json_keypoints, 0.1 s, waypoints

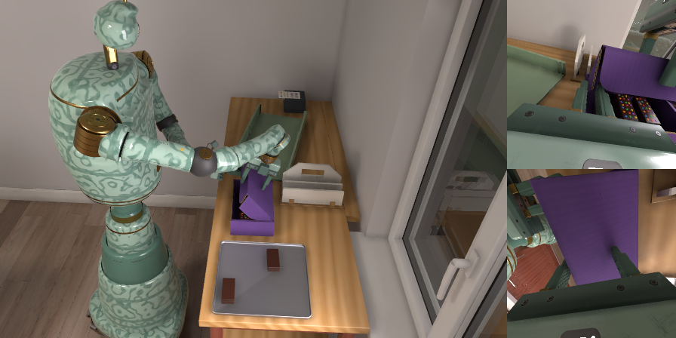R 494 -33 150, -33 1 -94, 94 1 -33, 71. L 452 76 117, 98 -1 -22, -1 -100 -3, 16. Base. Camera 496 -1279 1129, 0 81 -59, 100 3 4
{"right": {"points": [533.8, -33.6, 263.3, 451.0, -33.2, 165.3, 536.5, -32.2, 135.1]}, "left": {"points": [334.7, 76.3, 143.0, 451.6, 57.7, 116.2, 452.0, 93.7, 117.3]}, "base": [0.0, 0.0, 0.000]}

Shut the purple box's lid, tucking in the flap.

{"right": {"points": [533.0, -33.6, 259.7, 451.2, -33.1, 161.1, 536.2, -32.4, 131.6]}, "left": {"points": [295.0, 74.5, 151.0, 411.9, 56.4, 123.9, 412.2, 92.4, 125.1]}, "base": [0.7, -0.1, -0.001]}
